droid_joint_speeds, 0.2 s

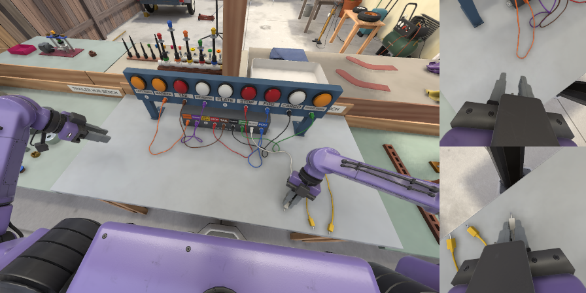R joints 107 74 50 127 -44 -89 -82, 289 -238 36, -44 23 -87, 47 88 0, 12. L joints 150 117 53 109 -47 -114 -5, 410 489 183, 35 -35 -87, -71 -71 0, 29. Torso joints 740. Base. Head 7 56. Camera 121 9 624, 55 7 -83, 12 -99 0

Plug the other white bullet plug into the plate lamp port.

[0.28, 0.25, 0.04, 0.15, 0.15, 0.03, 0.63, 1.00, 0.01, -0.01, -0.01, -0.01, 0.00, 0.01, -0.01, 0.69, 0.000, 0.000, 0.000, 0.00, 0.00, 0.00]
